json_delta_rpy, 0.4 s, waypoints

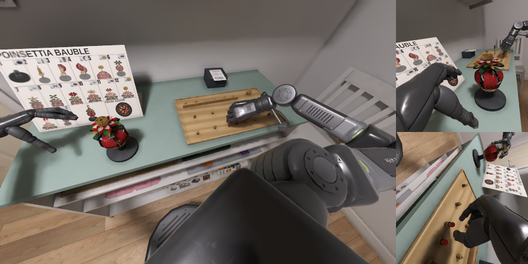R 272 -472 858, 43 -20 -88, 42 91 0, 13, tips 15 27 124, 15 66 125, 7 44 75, -9 40 66, -22 39 60. L 561 82 931, -39 -54 -74, -32 84 -44, 96, tips 15 12 123, 21 -106 124, 4 -106 125, -13 -107 122, -28 -104 102. Base. Head -43 49. Camera 100 -54 1304, 40 -44 -80, -67 -74 7

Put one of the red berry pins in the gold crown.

{"right": {"position": {"x": 1.4, "y": 0.3, "z": -21.0}, "thumb": {"thumb_x": 0.1, "thumb_y": 0.2, "thumb_z": 0.0}, "index": {"index_x": -0.2, "index_y": 0.4, "index_z": 0.0}, "middle": {"middle_x": 0.0, "middle_y": 0.0, "middle_z": 0.1}, "ring": {"ring_x": 0.0, "ring_y": 0.0, "ring_z": 0.1}, "little": {"little_x": 0.1, "little_y": 0.0, "little_z": 0.1}}, "left": {"position": {"x": 0.0, "y": -0.2, "z": -0.1}, "rotation": {"roll": -0.1, "pitch": 0.0, "yaw": 0.0}}, "base": {"forward": 0.0, "left": 0.1, "turn_left": 0.0}}
